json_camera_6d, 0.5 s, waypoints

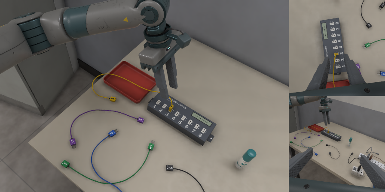R 79 395 245, 16 -51 84, 98 15 -9, 128. L 74 -20 742, 21 71 67, -60 63 -49, 38. Camera 723, 5 -58 -81
{"right": {"position": [0.079, 0.395, 0.245], "rotation": [0.076, -0.846, -0.527, 0.985, 0.146, -0.094], "gripper": 0.128}, "left": {"position": [0.074, -0.020, 0.742], "rotation": [0.774, 0.298, -0.559, -0.598, 0.635, -0.490], "gripper": 0.038}}

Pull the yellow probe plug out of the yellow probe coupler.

{"right": {"position": [0.079, 0.395, 0.245], "rotation": [0.075, -0.846, -0.528, 0.985, 0.145, -0.093], "gripper": 0.128}, "left": {"position": [0.082, 0.001, 0.773], "rotation": [0.789, 0.341, -0.511, -0.594, 0.636, -0.493], "gripper": 0.038}}
